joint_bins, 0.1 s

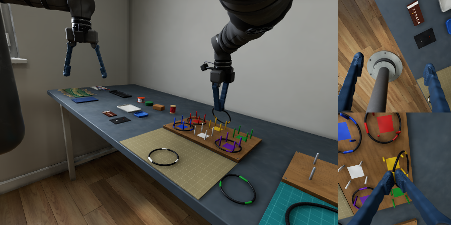R joints 89 5 -103 33 -113 87 -74, 762 -133 114, 19 -5 -98, 95 -23 19, 3. L joints 106 64 -103 110 -117 107 -129, 480 338 210, 1 0 -100, 64 -77 0, 124. Camera 58 -290 301, 83 47 -31, 51 -86 8

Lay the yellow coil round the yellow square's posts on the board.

127 133 127 139 126 125 136 0 128 128 128 128 128 128 128 255
